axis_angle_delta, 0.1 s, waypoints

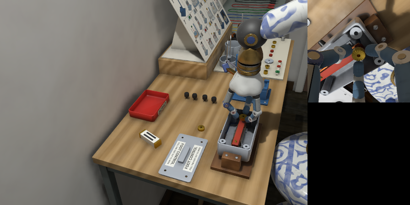R 327 53 84, 1 -2 -100, -93 -37 0, 24, tips 0 -20 146, 17 10 146, -17 10 146. Base. Camera 235 748 638, 39 -71 -59, -90 -42 -10

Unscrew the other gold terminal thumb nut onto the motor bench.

position: 0.0 0.1 -0.1; rotation: 0.03 -0.04 -1.00 6.5; gripper: 2.3; thumb: 0.0 0.1 0.0; index: 0.0 0.0 0.0; middle: 0.1 0.0 0.0
base: 0.0 0.0 0.0
